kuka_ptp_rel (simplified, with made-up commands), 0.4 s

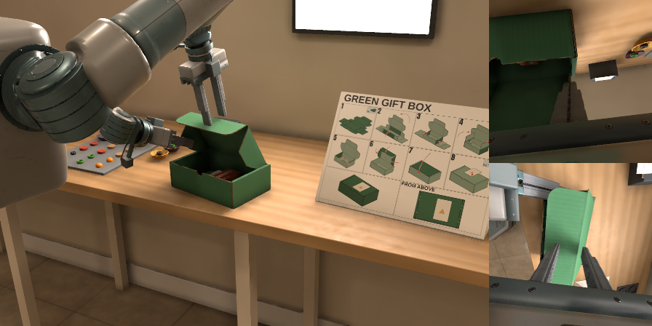R joints 118 4 -123 94 -75 58 -11, 630 46 219, 22 1 -97, 97 5 22, 45. L joints 74 35 -110 130 -2 -98 110, 623 158 121, 90 8 -43, -10 99 -3, 2. Torso joints 779. Base. Camera -304 -971 633, 66 65 -37, 69 -72 -3

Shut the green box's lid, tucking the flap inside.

R: PTP_REL {A1 -4.47, A2 -0.49, A3 1.72, A4 -7.84, A5 5.92, A6 5.00, A7 -8.51}
R: GRIP(45.2)
L: PTP_REL {A1 -0.08, A2 -0.02, A3 -0.05, A4 0.25, A5 -0.17, A6 -0.32, A7 0.02}
L: GRIP(3.0)
